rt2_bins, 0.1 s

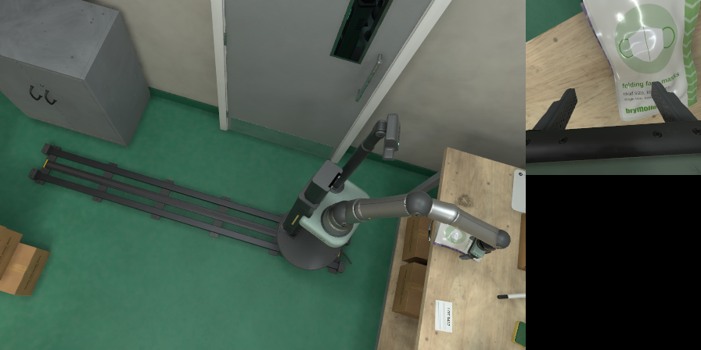R 557 187 102, 0 0 -100, -2 100 0, 94. Base. Camera -108 -639 1828, -14 30 -94, 80 59 7

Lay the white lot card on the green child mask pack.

0 132 113 128 128 128 115 37 128 128 128
